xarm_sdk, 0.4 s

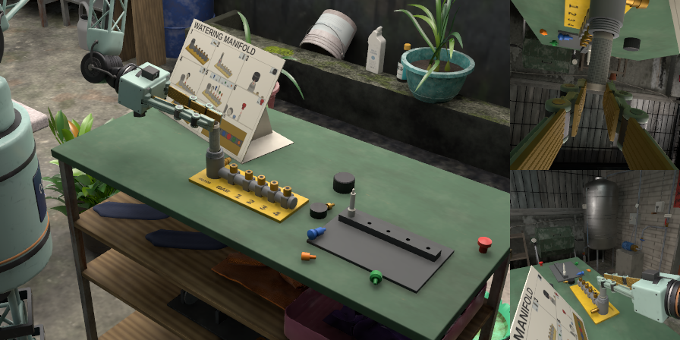R 562 148 169, 69 -69 -21, 71 71 0, 25. Base. Camera 217 -1399 976, 25 82 -52, 96 -29 1
arm.set_servo_cartesian([562.1, 147.6, 169.4, -179.7, 77.7, 135.4])
arm.set_gripper_position(123)
base.move(0.0, 0.0, 0.0)

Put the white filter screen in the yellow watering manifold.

arm.set_servo_cartesian([562.4, 147.9, 140.6, -179.5, 77.6, 135.5])
arm.set_gripper_position(1)
base.move(0.1, 0.0, 0.0)
